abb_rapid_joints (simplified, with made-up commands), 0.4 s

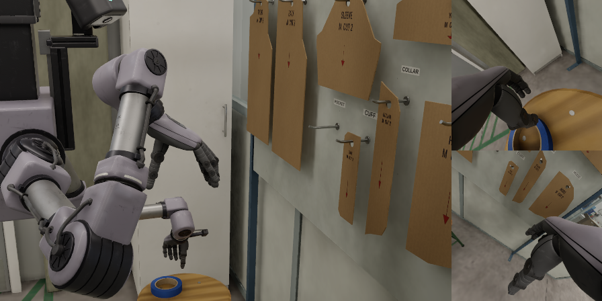R joints 56 73 130 -90 115 -137, 313 -324 1280, 0 0 -100, 100 0 0, 96, tips 15 -12 123, 26 105 124, 5 106 125, -16 106 122, -40 102 103. L joints 12 15 77 157 88 -91, 460 394 704, 0 1 -100, 2 -100 -1, 46, tips 15 -16 124, 23 -77 126, 5 -77 126, -14 -78 122, -35 -78 109. Torso joints 468. Base. Camera 133 -1184 1597, 29 92 -28, 96 -30 1
T_ROB_R: MoveAbsJ [55.7,73.5,129.8,-90.1,114.6,-137.4], v10, fine, tool0;
T_ROB_R: g_MoveTo 96.0;
T_ROB_R: Set_thumb [15.0,-12.0,123.1];
T_ROB_R: Set_index [25.9,105.4,124.4];
T_ROB_R: Set_middle [5.0,106.3,125.3];
T_ROB_R: Set_ring [-16.1,106.2,121.7];
T_ROB_R: Set_little [-39.7,102.0,103.2];
T_ROB_L: MoveAbsJ [11.7,14.9,76.8,157.1,87.7,-91.2], v10, fine, tool0;
T_ROB_L: g_MoveTo 45.8;
T_ROB_L: Set_thumb [14.8,-16.3,124.4];
T_ROB_L: Set_index [23.2,-77.1,125.7];
T_ROB_L: Set_middle [5.0,-77.1,125.8];
T_ROB_L: Set_ring [-13.5,-77.9,121.8];
T_ROB_L: Set_little [-34.6,-78.0,109.2];
Set_torso [468.1];
Set_base [0.0,0.0,0.0];

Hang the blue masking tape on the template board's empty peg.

T_ROB_R: MoveAbsJ [55.8,73.2,129.7,-90.3,114.8,-137.6], v10, fine, tool0;
T_ROB_L: MoveAbsJ [2.0,16.9,84.0,160.0,86.0,-88.6], v200, fine, tool0;
T_ROB_L: g_MoveTo 46.1;
T_ROB_L: Set_thumb [14.8,-16.8,124.5];
T_ROB_L: Set_index [23.5,-77.1,125.7];
T_ROB_L: Set_middle [5.0,-77.2,125.7];
T_ROB_L: Set_ring [-13.9,-77.9,121.7];
T_ROB_L: Set_little [-34.2,-78.3,109.2];
